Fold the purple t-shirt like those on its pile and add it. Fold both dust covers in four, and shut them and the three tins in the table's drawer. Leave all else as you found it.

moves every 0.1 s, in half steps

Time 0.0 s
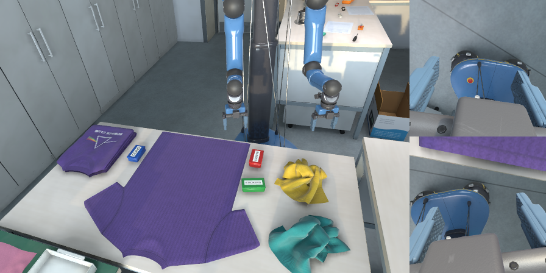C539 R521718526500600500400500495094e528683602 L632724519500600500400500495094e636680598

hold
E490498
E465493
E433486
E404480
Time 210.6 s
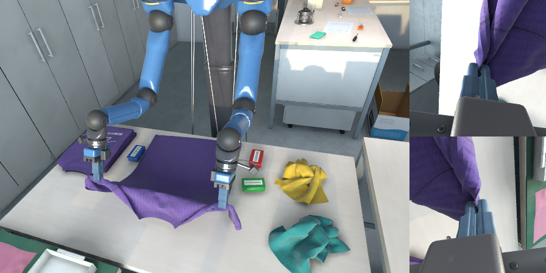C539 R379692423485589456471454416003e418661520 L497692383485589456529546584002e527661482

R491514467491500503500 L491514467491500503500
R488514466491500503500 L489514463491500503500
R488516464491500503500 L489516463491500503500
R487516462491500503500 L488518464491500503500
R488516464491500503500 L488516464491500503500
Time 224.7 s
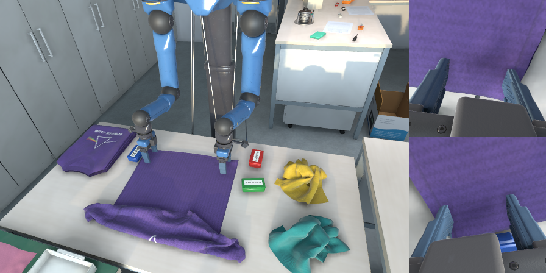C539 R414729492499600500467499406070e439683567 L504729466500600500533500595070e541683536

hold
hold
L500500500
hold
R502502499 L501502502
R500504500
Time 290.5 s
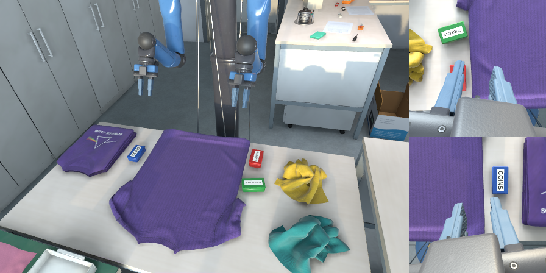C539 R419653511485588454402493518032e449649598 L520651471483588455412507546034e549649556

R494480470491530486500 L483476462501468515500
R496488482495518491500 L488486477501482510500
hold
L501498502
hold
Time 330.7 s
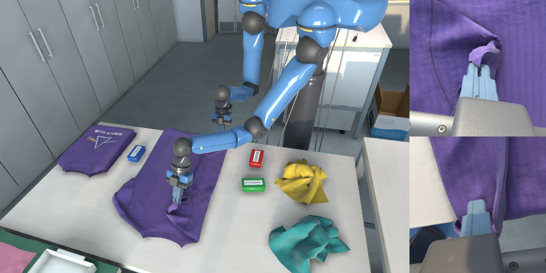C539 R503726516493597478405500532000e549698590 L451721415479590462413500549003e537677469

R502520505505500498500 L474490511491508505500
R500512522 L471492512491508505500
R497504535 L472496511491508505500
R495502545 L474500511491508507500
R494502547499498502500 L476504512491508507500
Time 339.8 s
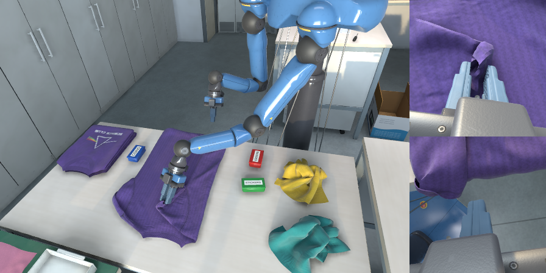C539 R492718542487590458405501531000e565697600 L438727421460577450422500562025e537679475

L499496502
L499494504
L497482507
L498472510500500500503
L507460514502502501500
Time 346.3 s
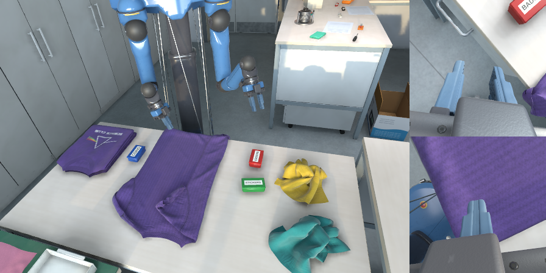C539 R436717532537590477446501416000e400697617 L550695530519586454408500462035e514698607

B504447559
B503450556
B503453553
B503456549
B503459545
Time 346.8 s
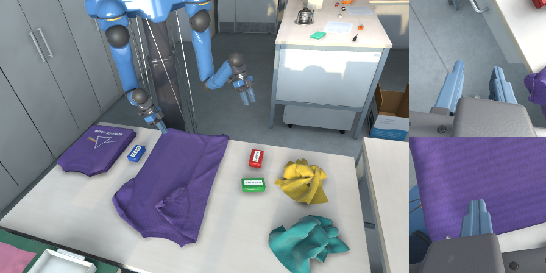C539 R430717524541590485465501406000e376697600 L542695545528586459417500444035e490698614

B502463541
B502466538
B501470534
B501474529
B501478524
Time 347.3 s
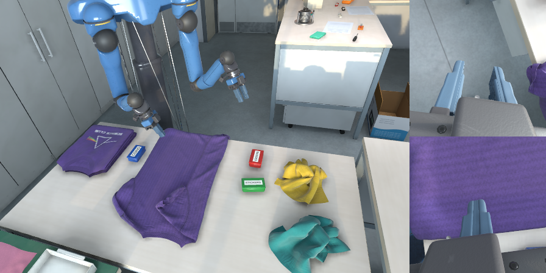C539 R428718518543590491477501403000e363697585 L536695554533586463425500434035e473698616

B501482520
B501487515
B500491510
B500495506
hold
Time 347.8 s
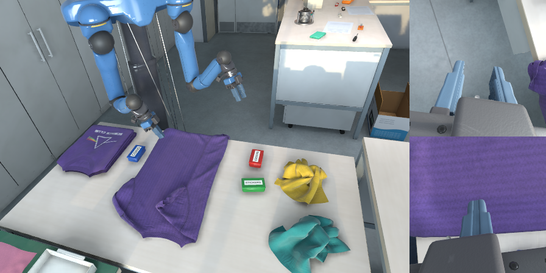C539 R427718516543590493482501402000e359697580 L533695557535586464429500430035e467698616

hold
hold
hold
hold
R503496486500506500500 L485504494500504500500
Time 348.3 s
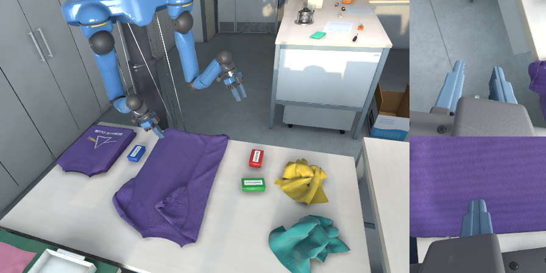C539 R427718516543590493482501402000e359697580 L534695557535587464429500430035e468698616

R509492473500514500500 L471510490502510501500
R511488465500518500500 L464516487502514501500
R513488461500518500500 L460516485502516501500
R514488455500522500500 L453518485502516501500
R514488451500524500500 L450518483502518501500
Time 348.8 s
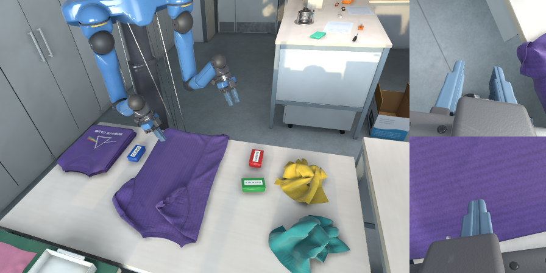C539 R431714504541590485464501407000e364698572 L522700553529587461419501441035e462699620

R515486449500526500500 L445520483503520502500
R516488447500528500500 L441522483503522502500
R518488444497528501500 L438522483502522504500
R517488441497528501500 L435522484502524504500
R518490439500530500500 L432522487502524501500
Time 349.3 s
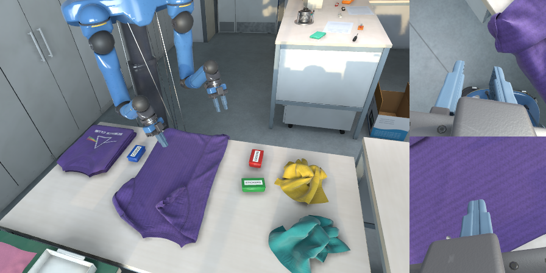C539 R435712490536590475443500418000e373698561 L507705549520589459410501457035e457698627

R519492437500532500500 L431520488502524501500
R519494437498534499500 L430518490502526504500
R519494437498534499500 L429520492502526504500
R519496437500530500500 L428520494503526502500
R519498437500526500500 L427518495503524502500
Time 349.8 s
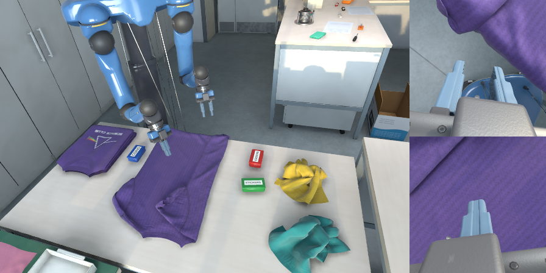C539 R441710471525590465419500442000e382696549 L485711546508591458402501483035e456697635

R518500439500522500500 L426516497502524501500
R517502441500520500500 L427514500499524502500
R517502441498520499500 L428514501499522502500
R518504444497518501500 L428514501502522501500
R517506445500516500500 L430514502502522501500
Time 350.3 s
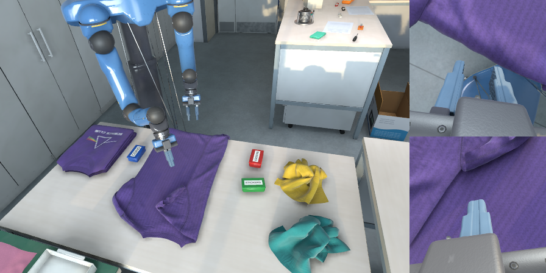C539 R446711455518590460409500458000e390691537 L464716546499591459400501505035e460696642

R516506447500516500500 L434512504500520500500
R517508450500516500500 L435510505500520500500
R517508454498516499500 L440510505501520503500
R513508457498516499500 L444508505501518503500
R514508460500514500500 L446506506500516500500
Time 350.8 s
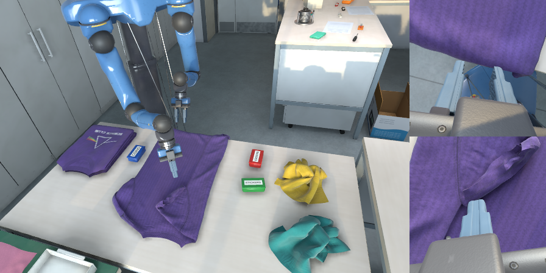C539 R450714441512590458404500473000e397684528 L447718547491591460403500522035e466695643

R512508463500512500500 L449506508500516500500
R510508466500510500500 L454506508502514501500
R510508471500510500500 L459504507502512501500
R508506477498508499500 L468502505499510502500
R504504489 L482502504
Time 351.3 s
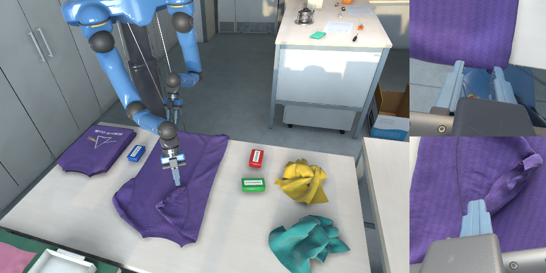C539 R453716433508590457402500482000e402679522 L436720549486591461406500533035e470696641

L494500503500502500500
hold
hold
R509508484500502500500
R517518470
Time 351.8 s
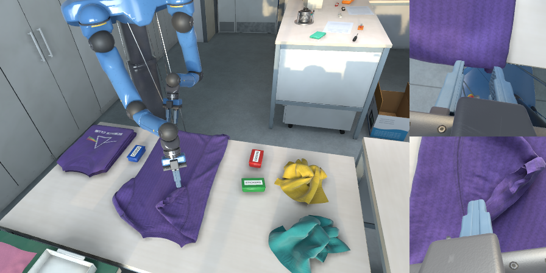C539 R454718430508590457402500483000e402678520 L436720549486591461406500534035e470696641

R518520464500502500500
R517522466500504500500
R513522473500504500500 L500500500
R507524483
R500524491500502500500
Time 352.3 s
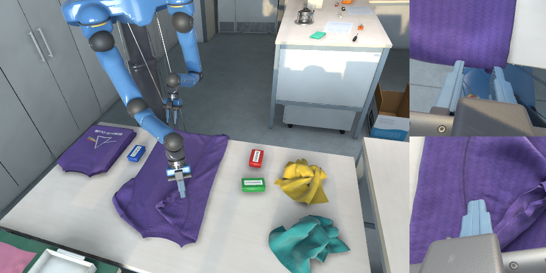C539 R458724423506590457401500485000e407670514 L436720549486591461406500534035e470696641

R498524496
R493518501
R486510504500502500500
R479502513
R472500521502502501500
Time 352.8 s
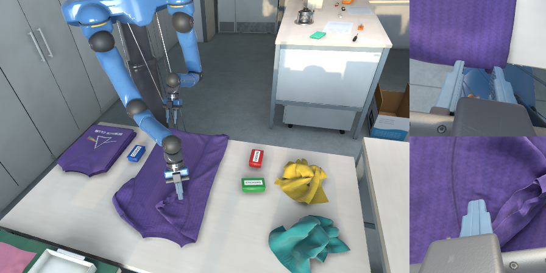C539 R454728425506590457401500487000e405672515 L436720549486591461406500534035e470696641

R465500526502504501500
R463500529502504501500
R462500531503504499500
R463500529
R465500529502504501500
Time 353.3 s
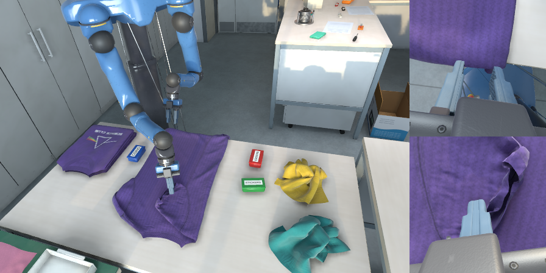C539 R444728433504591459401500490000e398681523 L436720549486591461406500534035e470696641

R465500529502504501500
R462500527502504501500
R460500526502504501500
R458494525502504501500
R455488523504506500510
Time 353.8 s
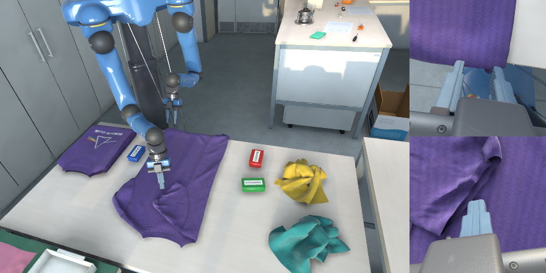C539 R433727440502592460400500494000e391688530 L436720549486591461406500534035e470696641

R449480513504508500508
R443474502504508500518
R434464495504508500500
R424454492504510500528
R423454491504510500500
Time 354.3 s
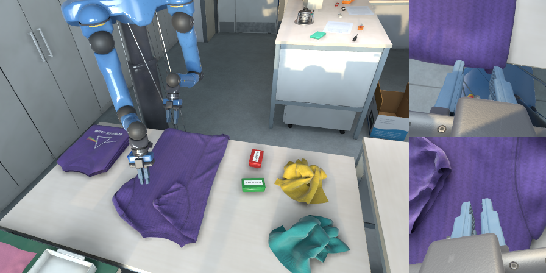C539 R414717440499593464400500503020e385689531 L436720549486591461406500534035e470696641

R426460493506508501521
R434468495506510501500
R440474496506510501504
R446480497507508499500
R453484498507508499503
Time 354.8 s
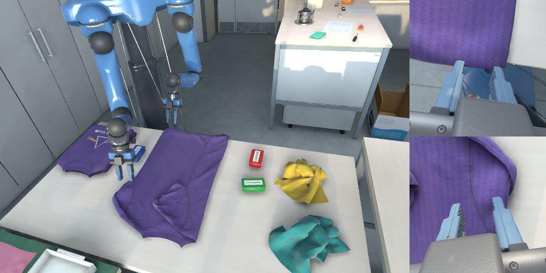C539 R397710439497595470401500511041e380688527 L436720549486591461406500534035e470696641

R457488499507508499500
R462490499504508500503
R468492500504506500500
R472494500504504500500
R484496500
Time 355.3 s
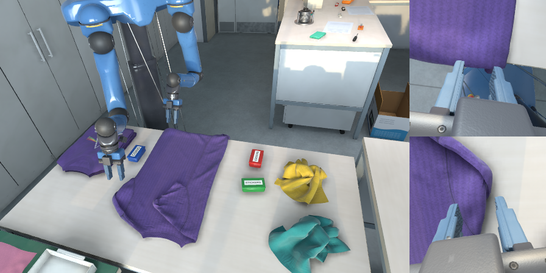C539 R388707439496597475401500516044e377687524 L436720549486591461406500534035e470696641

hold
hold
R500500500500502500500
hold
R499502502 L496502502503500499504
R498506503 L490504506505500498500
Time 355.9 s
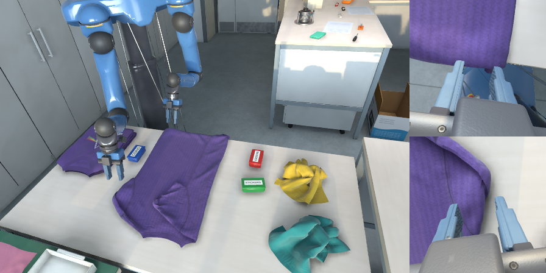C539 R388708439495597475402500517044e377687524 L436720549487592462406500534035e470696641

R497510505503504499496 L482508511505500498508
R496512507 L479512513508500498500
R495514509503504499494 L479514513511500497504
R495516509503506499500 L481516510511500497500
R493518508503506499500 L486520508509500496500
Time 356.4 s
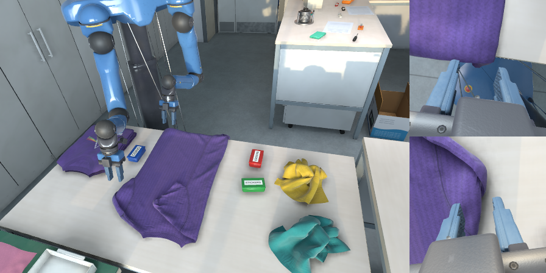C539 R387711441495597477402500521038e376688525 L431724552489595470406500534046e470697637

R493518508503506499500 L492524507509500496500
R495516509503506499495 L495526504508500498500
R495514509503506499500 L497524501505500498500
R496514507 L499522502505500498500
R497512505500504500500 L499522502
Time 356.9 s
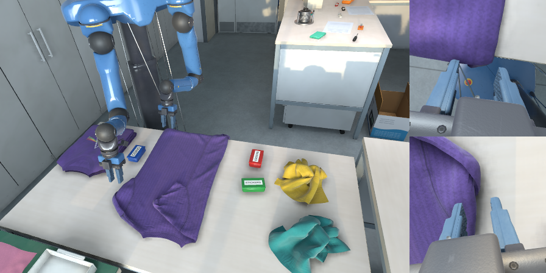C539 R385716443495598480403500526033e375689528 L429730553491597476406500534046e470697635

R498506503 L500516500503500499500
R499502502
hold
hold
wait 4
R497506489 L499502502
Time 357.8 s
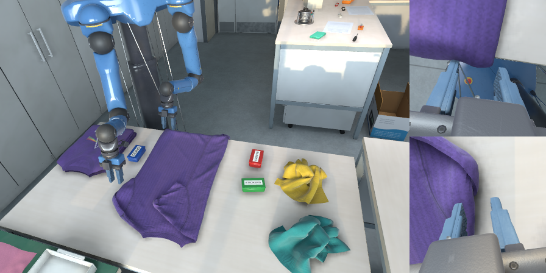C539 R385717443494598480404500527033e375690528 L429732553492597478406500534046e469697635

R494512478 L499504502
R494514474 L502504501
R495514476500500500503 L503504499503500499497
R495516481 L500504500503500499497
R497516485 L500504500
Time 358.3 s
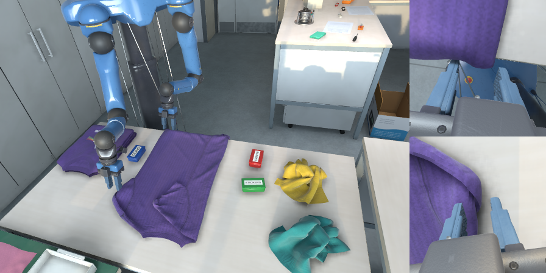C539 R383721437494598480404500527033e375688524 L429734553492597479406500534046e469697634

R499516490500500500500 L500506500
R498520495 L502506501
R499524497 L502504501
R501526498 L500504500
R501524498 L500504500
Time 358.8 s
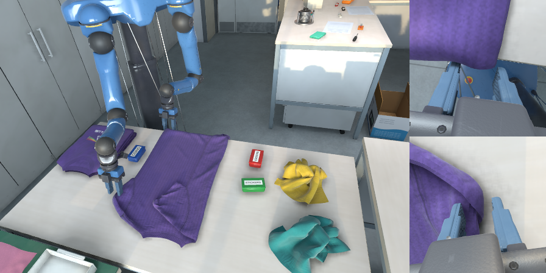C539 R383727436494598480404500527036e375687524 L430735553492597479406500534043e469697635

R501516498500500500492 L500504500500500500489
R501508498
R504502498500500500485 L501500498500500500481
R505500498 L503498499
R506500497500500500490 L502498501500500500476
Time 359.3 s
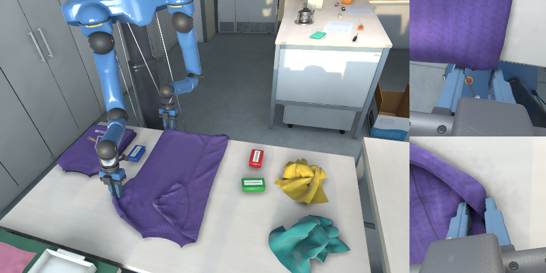C539 R384730435494598480404500527021e375687524 L430736553492597479406500534025e469697635

R508500498500500500490
R508500498500500500494 L500500500500500500485
R508500498500500500494
R508500498
hold
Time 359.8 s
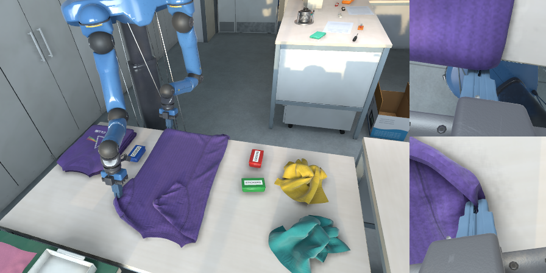C539 R386730434494598480404500527004e376687523 L430736553492597479406500534002e469697635

hold
R500500500
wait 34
R501494498 L499494502499500502500
R501490498497498501500 L501488503498500503500
R503486499 L500486504497500505500
R503484499497498501500 L502484505497500505500
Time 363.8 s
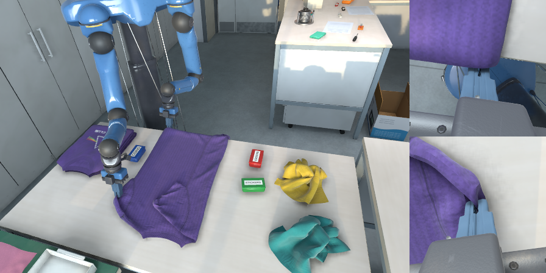C539 R387728434494598479404500527003e376687523 L430734554490597478406498534002e470697636

R504480498496496500500 L503482506494500506500
R505480498496496500500 L503480506496500507500
R507478499495496502500 L506478506496500507500
R508474498495496502500 L509476505495500509500
R514470496495496502500 L510472506494498510500
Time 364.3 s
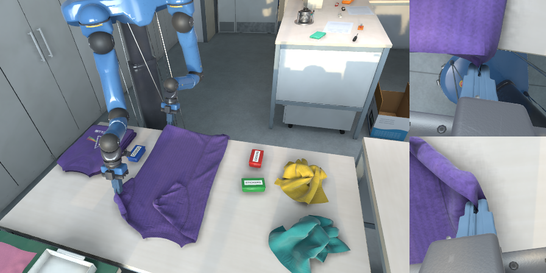C539 R388722433494597475403500523003e377687524 L431728555483595473406493534002e471696641

R519466495492496502500 L513468505495498513500
R524464490489494503500 L518466505494498515500
R529462489490494501500 L522466506494498515500
R535464487490494501500 L525472505494498515500
R536472486489494503500 L529480502497498514500
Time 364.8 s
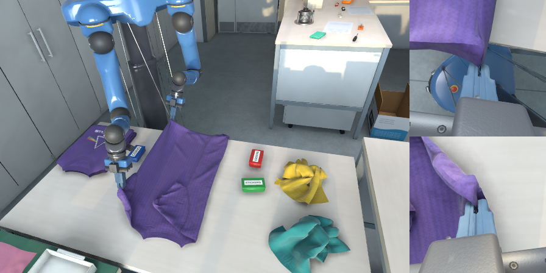C539 R396712431494594466402500518003e380686523 L437719557471590467407482533002e467693650

R541478484487494502500 L532488500498500515500
R546482484488492500500 L535494495500500516500
R548488484488492500500 L539496492501498514500
R549492482487492502500 L541498489504498514500
R549496482490492501500 L539500488504500514500
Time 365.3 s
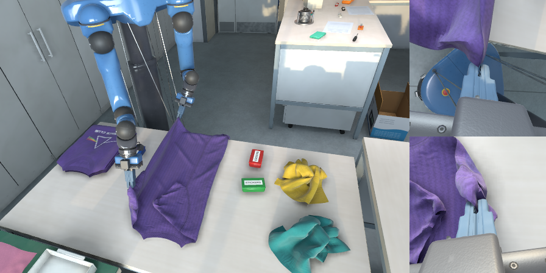C539 R408708426495589455401500511003e385685522 L447717555459585467411469532002e456694648

R549502482490494501500 L538504489503500511500
R548510484488494500500 L537510491506500510500
R547518485488492500500 L536516488506500510500
R543522485491492500500 L534520489506500510500
R541524484491494500500 L530522492504500509500
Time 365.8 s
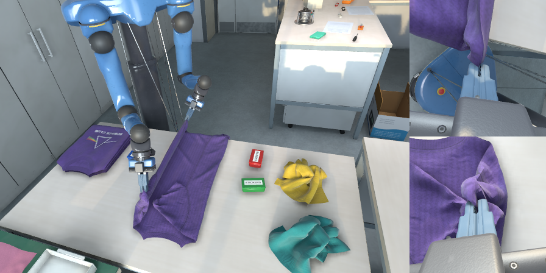C539 R421711422498585447400500504003e389684522 L457720552449581471415458530002e453696638

R537526487491496500500 L526520491505502507500
R532526488491496500500 L523520492506502506500
R528526491493496501500 L520520493506500506500
R526526491493498501500 L517520494504500505500
R521526491493498501500 L515520494504502505500
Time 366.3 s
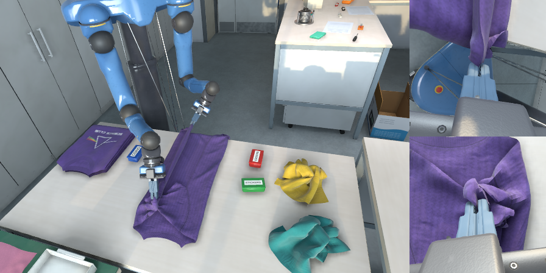C539 R430719418499580440400500501003e393683523 L463726550444579475418451529002e455698631

R520526493494496499500 L514518496504502505500
R516524495494498499500 L511516497502500504500
R512520495496498500500 L508514498502500504500
R505512498
hold
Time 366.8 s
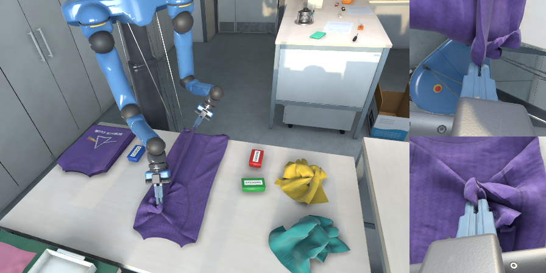C539 R434725417501578437400500499003e394683523 L466730549441578478420447528002e457698627

R500500500
L500500500
hold
hold
R500500500
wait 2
R501502498 L512502500
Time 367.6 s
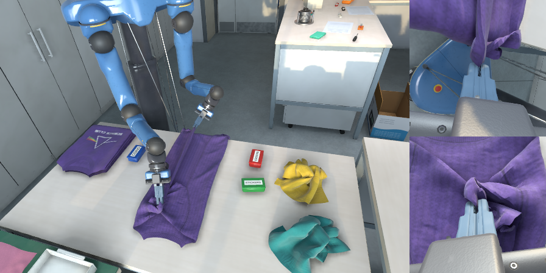C539 R434725417501578437400500499003e394683523 L466730549441578478420447529002e457698627

R504504498 L522506498
R504506498 L523508499
R503506499 L521508500
R503504499 L519504499
R501502498500502500504 L514504499500500500510
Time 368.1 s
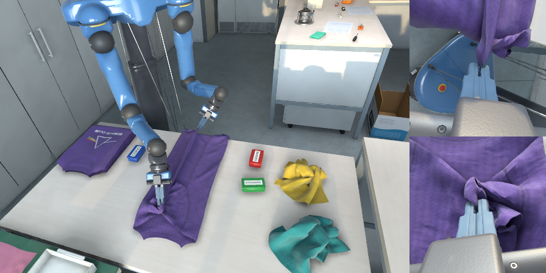C539 R435726417501578437400500499003e394682522 L472732548441578478420447529002e459698624

R501502498 L507504499500500500505
R503502499500500500507 L502502501500500500509
hold
L500502500
hold
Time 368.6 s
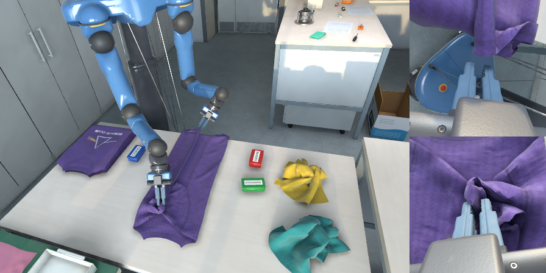C539 R436727416500578437400500500010e395682522 L473733548441577478420447529011e459698624

hold
hold
R500500500500500500507 L500500500500500500507
hold
R501500498
hold
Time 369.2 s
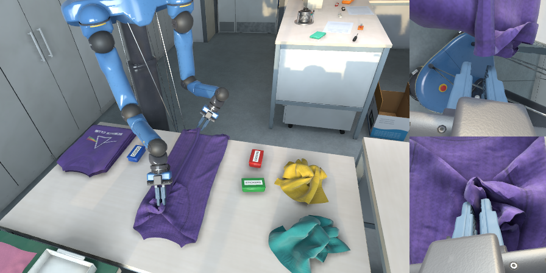C539 R436727416500578437400500500013e395682522 L473733548441577478420447529018e459698624

hold
hold
R500498500500500500505 L500500500500500500505
R502498501 L501500503499500497500
R503496502502502501504 L502498504498500495507
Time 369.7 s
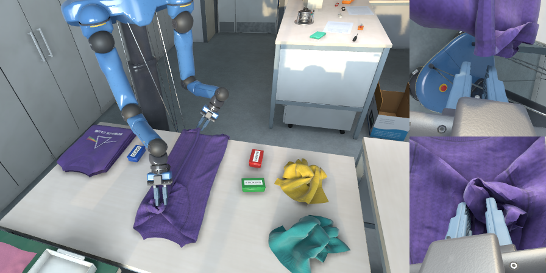C539 R436726416500578437400500500022e395682522 L473733549441578478420448529023e459698624

R505490503504504500500 L507496513498500492500
R508482502507504499500 L512496523497500489500
R509476505507504499500 L512494523493500487500
R505474507509504500505 L507490520492500486500
R498472515512504500500 L504484514491500483500
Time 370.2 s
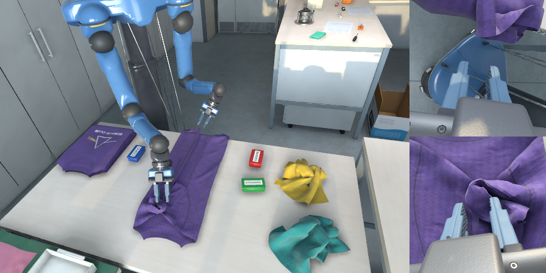C539 R438722417498582442400500503031e397679519 L475732554450583474415458531025e454698629

R493470524514506499500 L498480508489498482500
R487470536517506498500 L492476507488498481500
R484468544517506498504 L488470505488500481500
R478466552516506500500 L485466503488498481500
R477466553516504500500 L482464499489498482500
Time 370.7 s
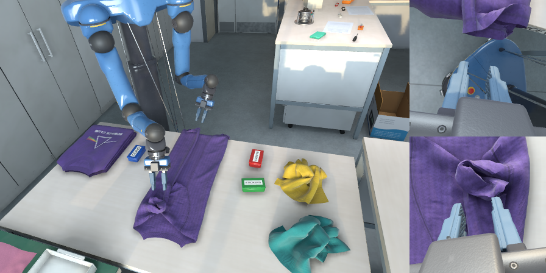C539 R434713428496589455400500509035e396680521 L473724555466587464408478533025e448696639

R485478535 L487478499494500490500
R496494511504502500500 L496492500
hold
hold
hold
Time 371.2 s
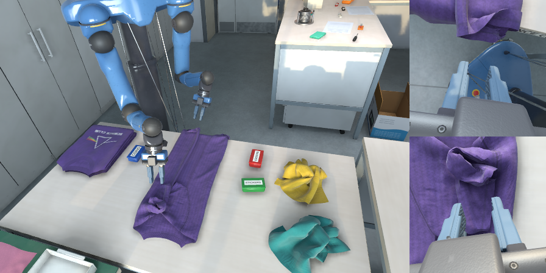C539 R432710432496591460401500510035e396681521 L472721555470587461407483534025e448695641

hold
R499498502 L499500502
R499498502 L499502502
hold
hold
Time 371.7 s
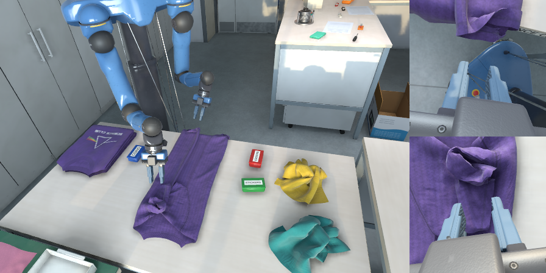C539 R432710432496591460401500510035e395681521 L472721555470587461407483534025e448695642

hold
R489510491505504498500
R479522481508510498497
R475526479510512499500
R478526483513512498500
